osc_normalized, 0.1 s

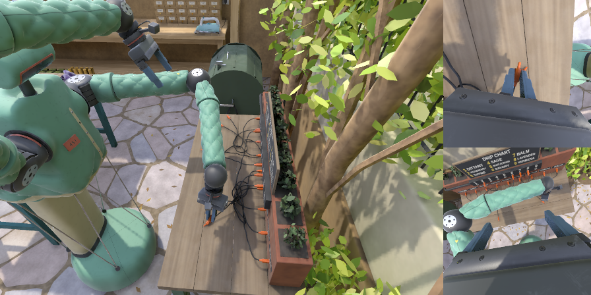R 554 33 1380, 50 0 -87, 1 -100 0, 110. L 721 -190 876, -9 -25 -96, -94 35 0, 13. Base. Camera 817 -718 1761, -7 73 -68, 100 8 -1

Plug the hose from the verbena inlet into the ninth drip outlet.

[0.000, 0.000, 0.000, 0.000, 0.000, 0.000, -1.00, 0.057, 0.026, 0.044, -0.008, 0.005, 0.201, 1.00, 0.000, 0.000, 0.000]
